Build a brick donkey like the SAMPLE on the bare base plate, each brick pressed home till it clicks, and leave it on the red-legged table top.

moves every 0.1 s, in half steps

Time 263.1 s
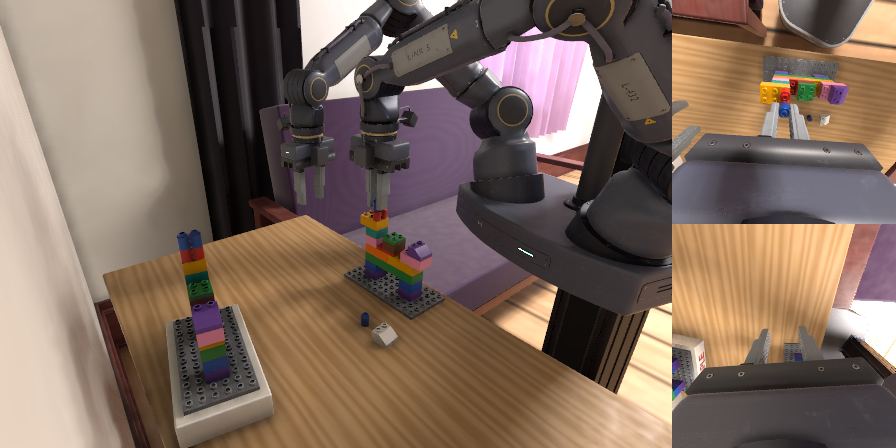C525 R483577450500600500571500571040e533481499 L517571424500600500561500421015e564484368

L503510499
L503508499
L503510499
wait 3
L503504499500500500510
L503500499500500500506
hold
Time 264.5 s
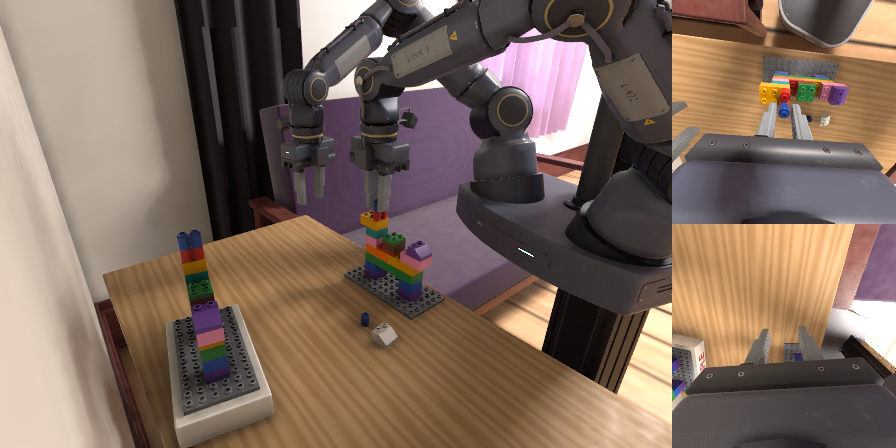C525 R483577450500600500571500571040e533481499 L517571424500600500561500421021e564485368

L503482499
L503466499
L507448492500496500500
R504498498 L517438482500492500500
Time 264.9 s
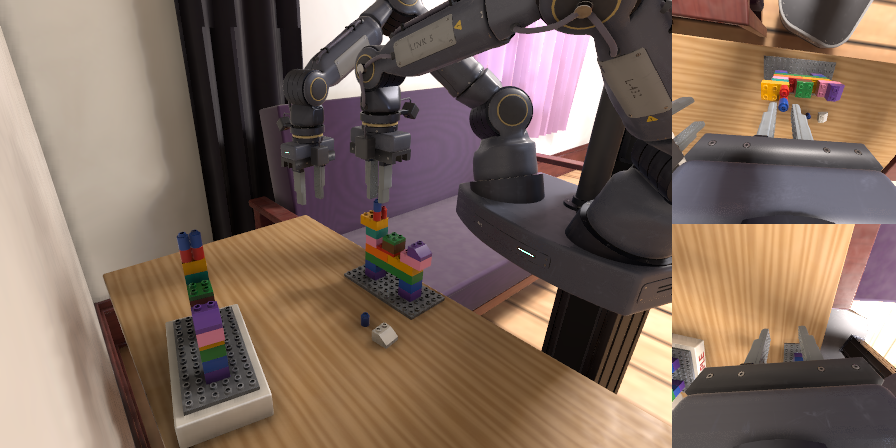C525 R483577450500600500571500571040e533481499 L518565424500600500562500422021e566482367

R508502486 L538440458500484500500
R514504471 L560452433500476500539e570458446
R526510448 L577472411500468500500
R535514428 L586486399500462500500
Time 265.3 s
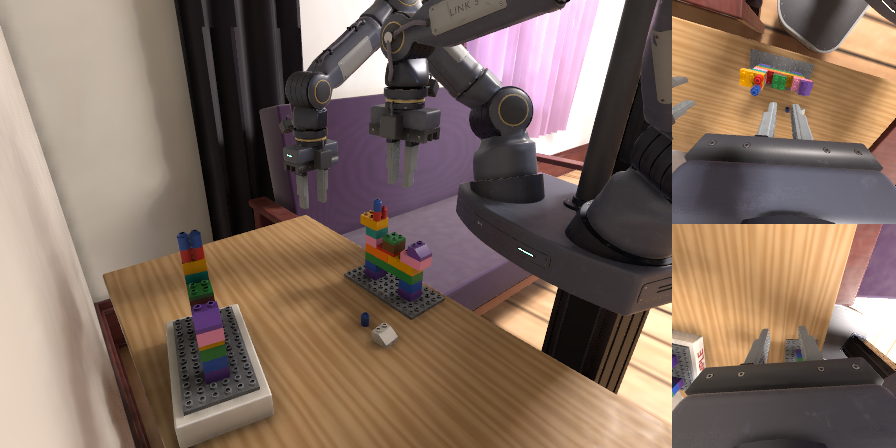C525 R486578445500600500571500571040e532482496 L528555412500600500574500433021e580473358

R545520406 L592496394500458500500
R553522392 L593502392500456500500
R556524382 L591506395500458500500
R556524382 L589506399499460497500
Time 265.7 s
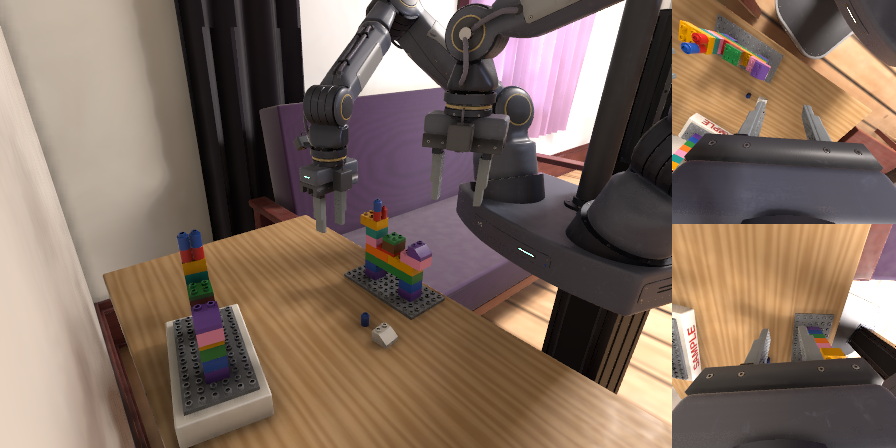C525 R496583424500600500571500571040e529484482 L547556390499600500591501458060e607464350

R557526381 L580504410499468497500
R557528381 L567502423500476500500
R556530380 L548502445500486500500
R553532388 L532500465498492499500
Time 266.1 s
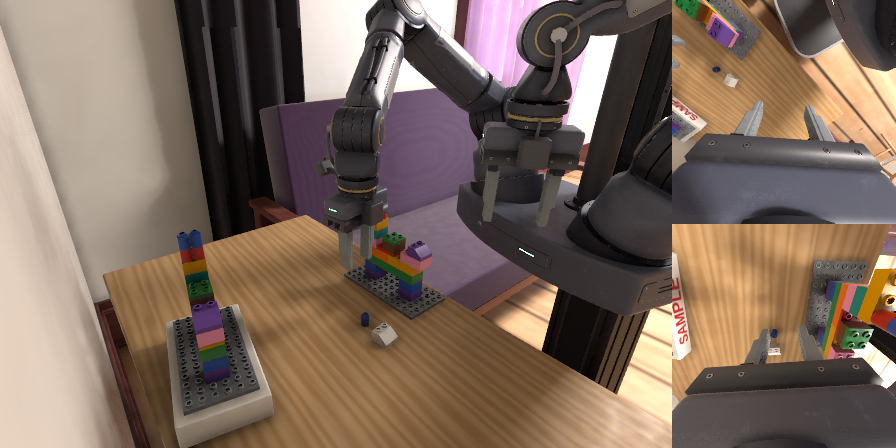C525 R508589399500600500571500571040e528489463 L561556374499600501597501475060e627460355

R547540398 L517500482
R540544419
R527542446
R515538470e495534469
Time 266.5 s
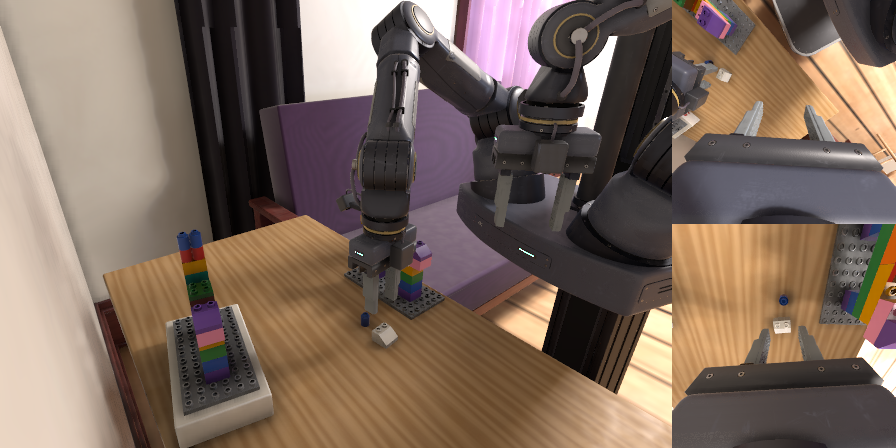C525 R516598382500600501571500571040e530497446 L563557371500600500597500477060e629459356

R506526490
R503516499
R501506503
hold
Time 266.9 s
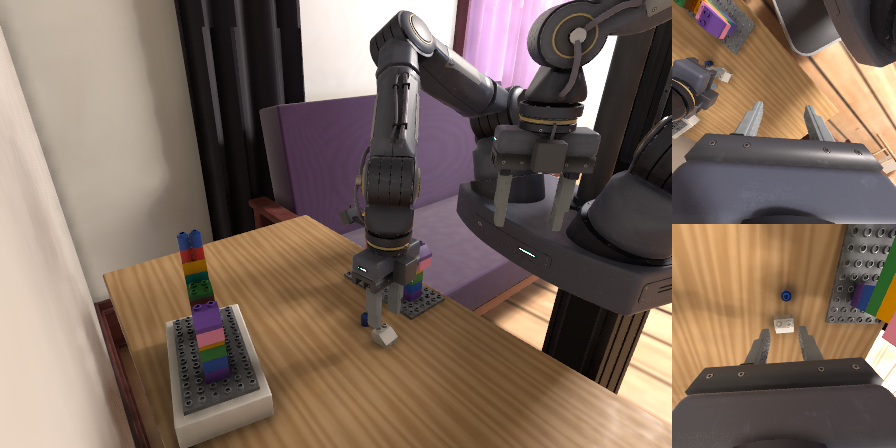C525 R517602380500600500571500571040e529500445 L563557372500600500597500476060e629459356

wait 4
R501498503 L501498503
hold
hold
L501500503
hold
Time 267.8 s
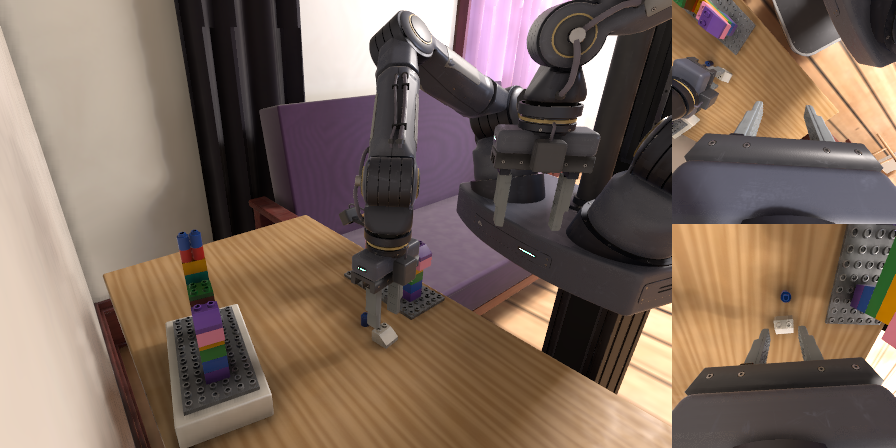C525 R517602380500600500571500571040e529500445 L563557372500600500597500476060e629459356

R501500503
R502508501
R502518501
R502532501
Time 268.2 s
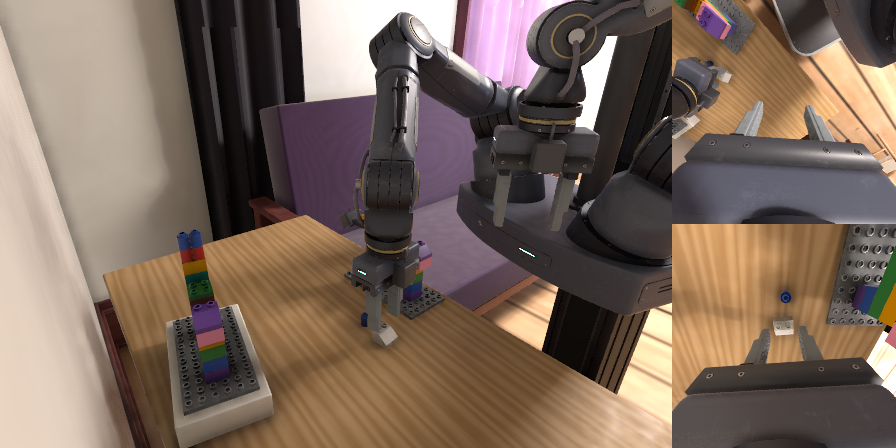C525 R517604380500600500571500571040e528501444 L563557372500600500597500476060e629459356

R501538503
R501534503
R500520500500500500460
R502508501
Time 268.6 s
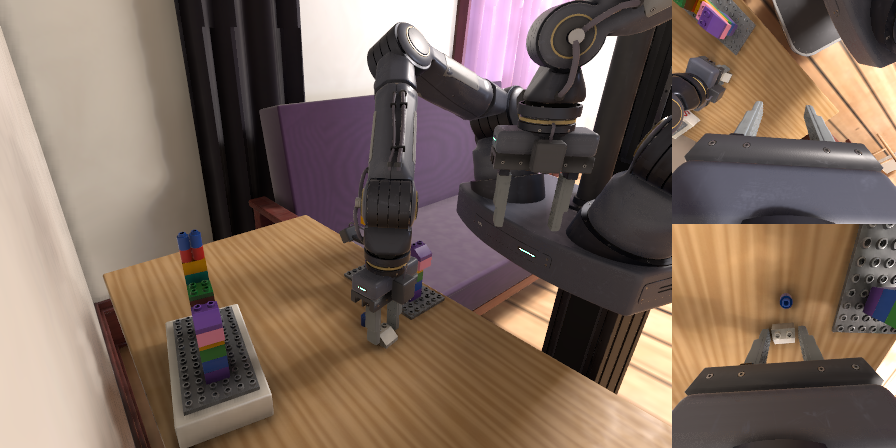C525 R517610380500600500571500571040e527505442 L563557372500600500597500476060e629459356

R502504501
hold
hold
hold
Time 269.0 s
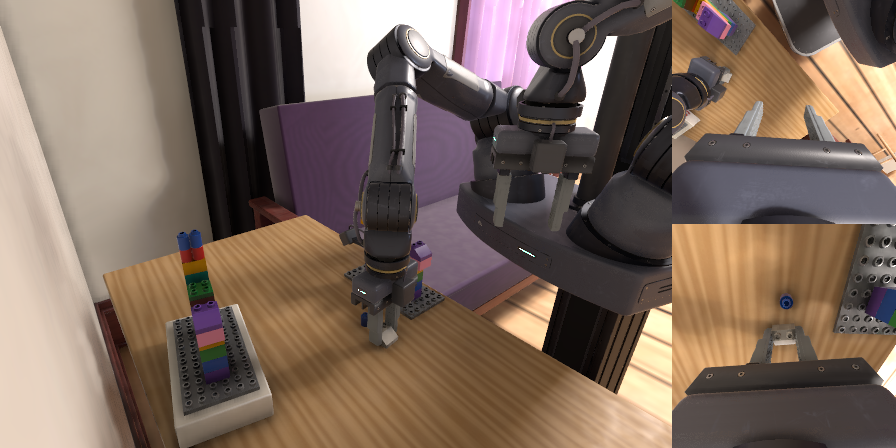C525 R517611380500600500571500571030e527506442 L563557372500600500597500476060e629459356

R501498503
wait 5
R502484501
R501466503500502500500
R495444513500514500500
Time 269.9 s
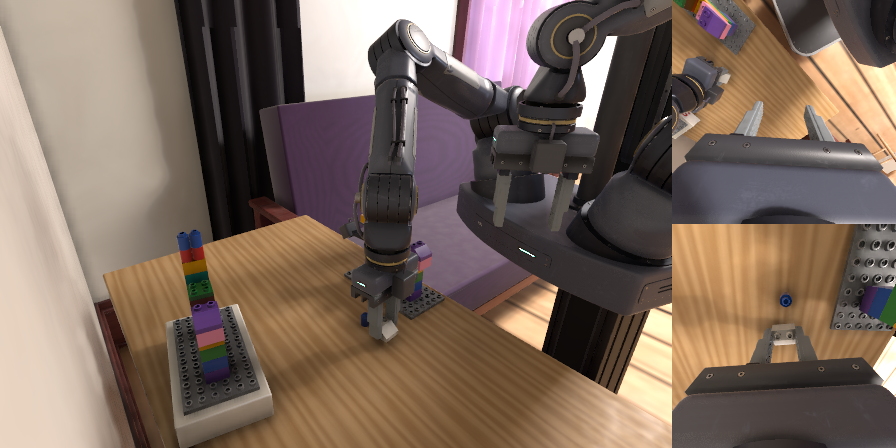C525 R517607380500600500572500570030e528504443 L563557372500600500597500476060e629459356

R488426525500530500500
R476408542500548500500
R469394554500564500500
R466392559500574500500
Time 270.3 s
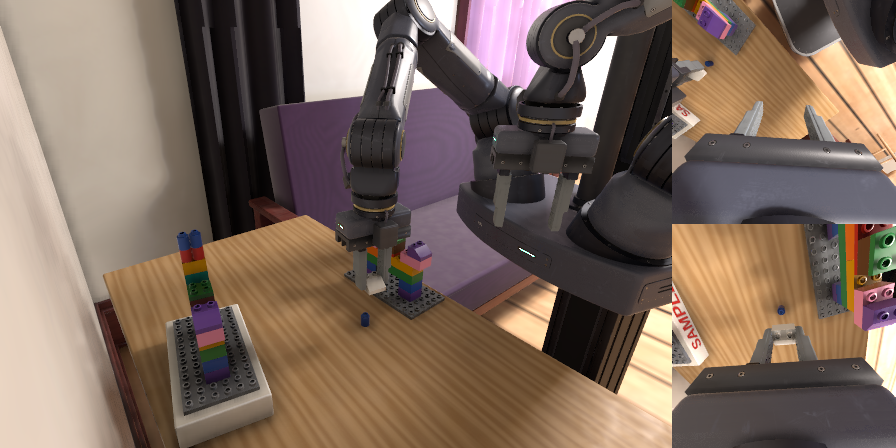C525 R511587389500600500592500538030e531491452 L563557372500600500597500476060e629459356

R469398558500576500500
R473404554500576500500
R478404554501580498500
R486410552501578498500
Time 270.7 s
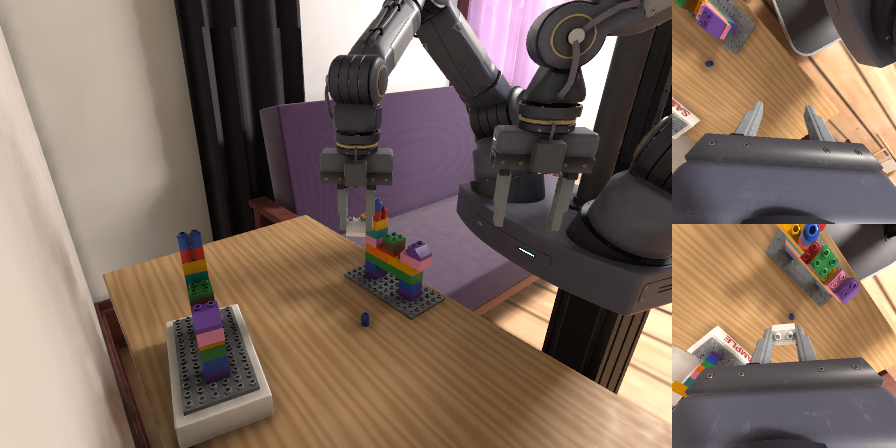C525 R505567400500600500599500483030e537478463 L563557372500600500597500476060e629459356

R492412551500578500500
R500412551502580501500
R506414550501582498500
R511418548501578498500
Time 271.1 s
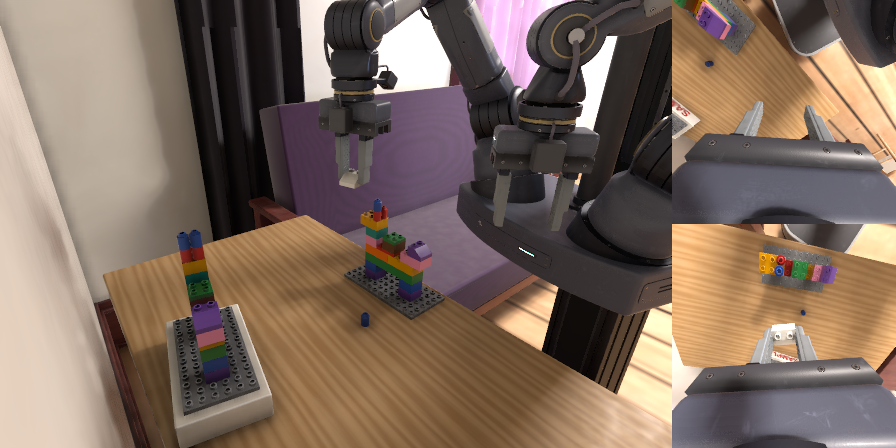C525 R505550410500600500574500432030e546469471 L563557372500600500597500476060e629459356

R516416548500580500500
R523418548500580500500
R525422549500578500500
R524432546501568498500
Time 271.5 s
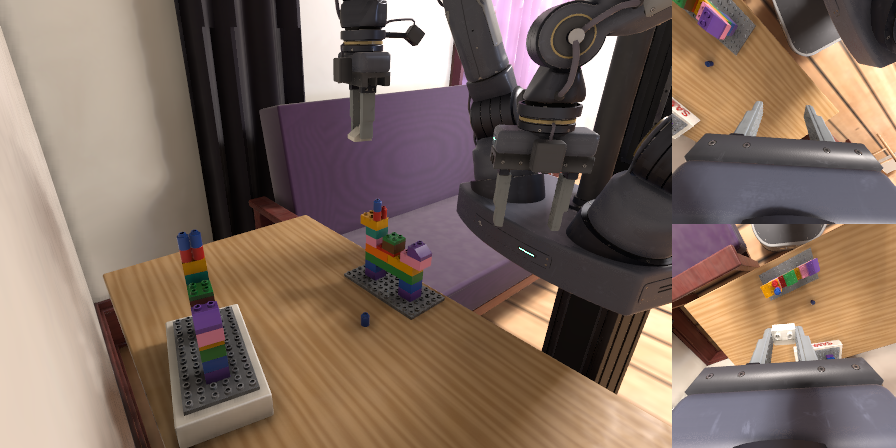C525 R509533420500600500526500404030e557462479 L563557372500600500597500476060e629459356

R525444545501560498500
R525464540501548498500
R523488536500540500500
R518518529502536501500
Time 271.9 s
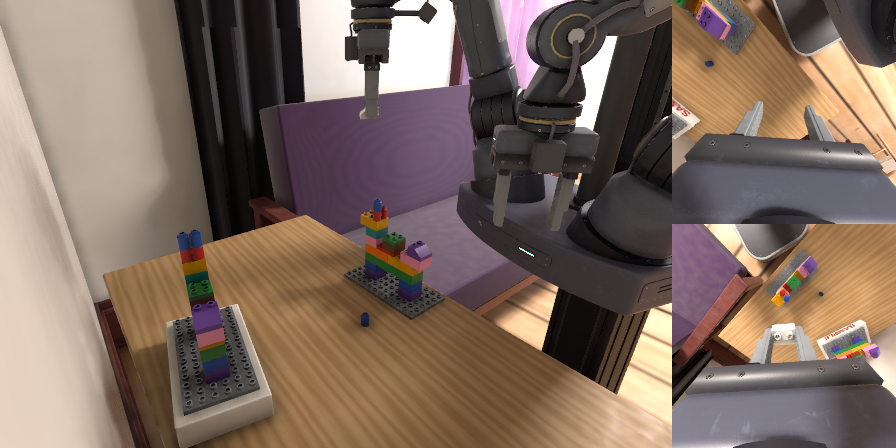C525 R514528428500600500493500400030e564459486 L563557372500600500597500476060e629459356

R514544524500542500500
R510574515500554500500
R506596510500566500500
R504616505500572500500
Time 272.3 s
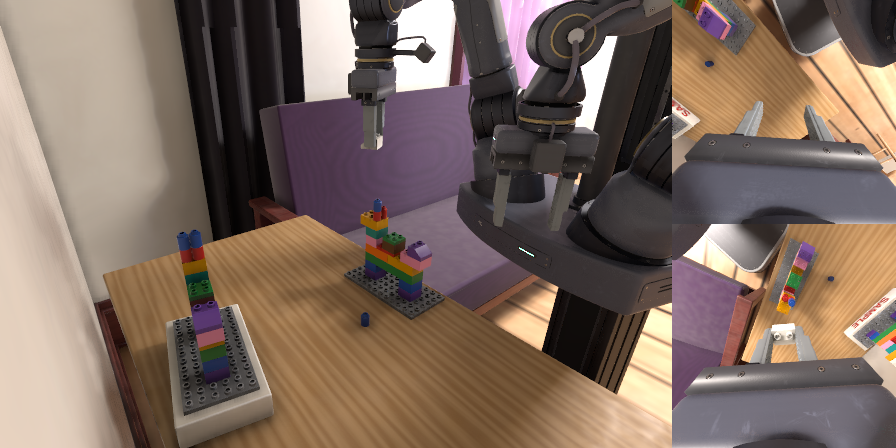C525 R515544431501600500454500411030e565458486 L562557372500600500597500476060e629459356

R503620502499570502500
R502616501500560500500
R502600501500546500500 L502498501
R502578501499528502500e470518471
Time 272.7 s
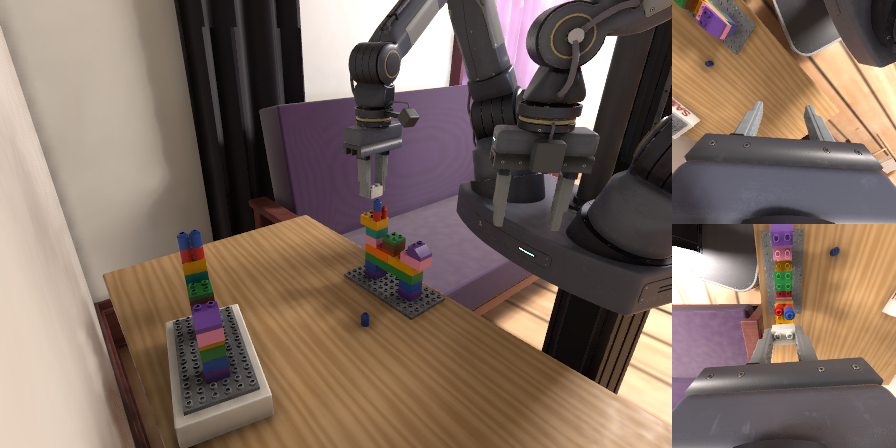C525 R515568431501600500423501436030e558461477 L562557372500600500597500476060e629459356

R502552501499512502500
R502530501
R502514501
R502504501
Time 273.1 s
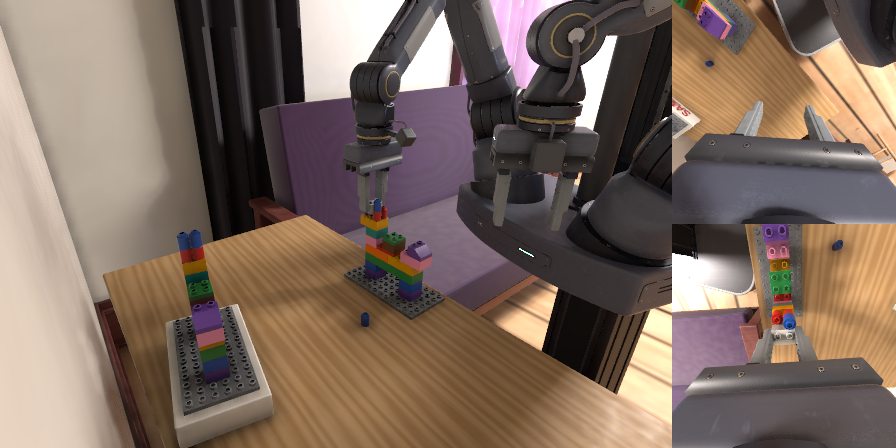C525 R515574431500600500421500438030e555463474 L562557372500600500597500476060e629460356

hold
hold
hold
hold
hold
R502500501
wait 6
R503500499
R504500498
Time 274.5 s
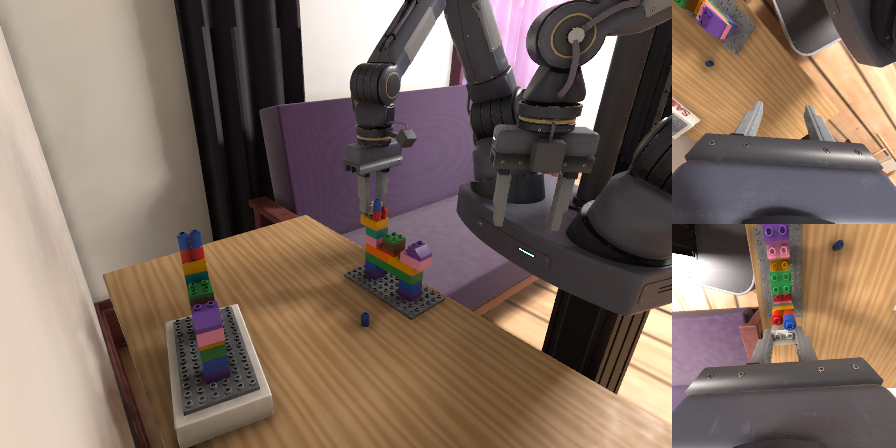C525 R516574430500600500421500438030e555463474 L562557372500600500597500476060e629460356

R504502498
R503502499
R502504501
R502504501
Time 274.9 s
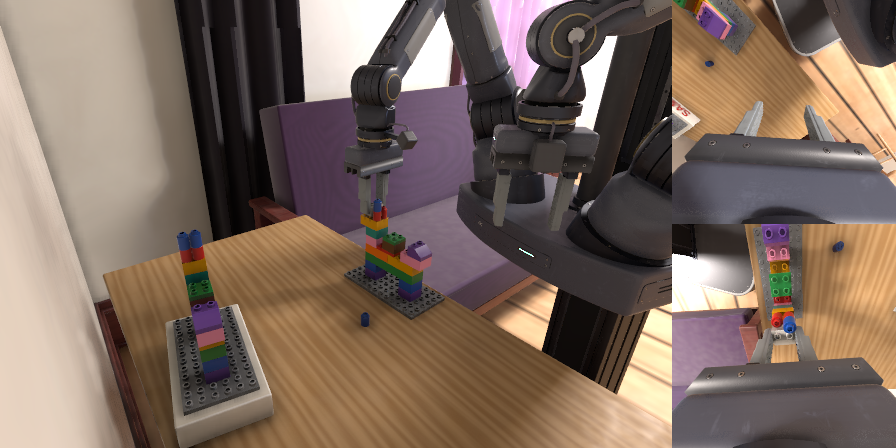C525 R516575430500600500421500438030e555464474 L562557372500600500597500476060e629460356

R502506501
R502510501
R502516501
R502522501
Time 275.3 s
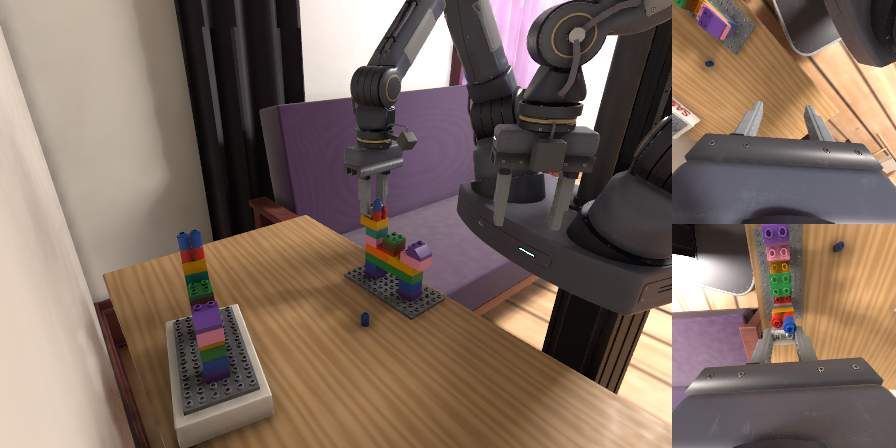C525 R516575430500600500422500438030e554464473 L563557372500600500597500476060e629459356

R502526501
R502528501
hold
hold
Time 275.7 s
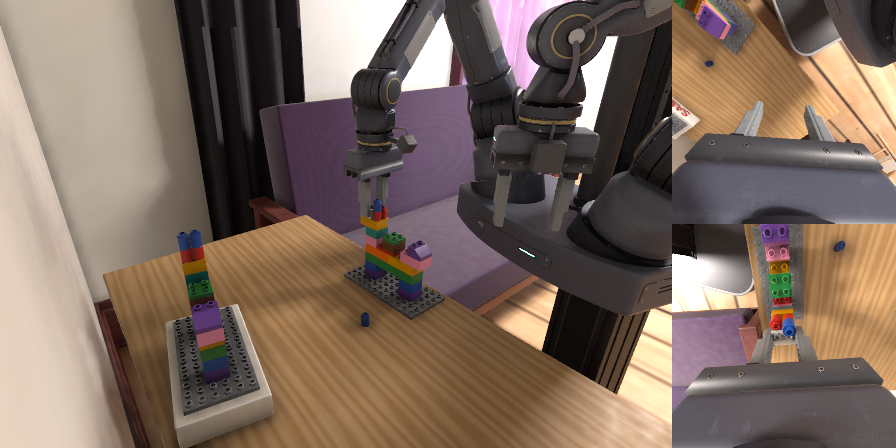C525 R516576430500600500421500438030e554464473 L563557372500600500597500476060e629460356

R500500500
L502500501
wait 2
L502498501
R502500501500500500510
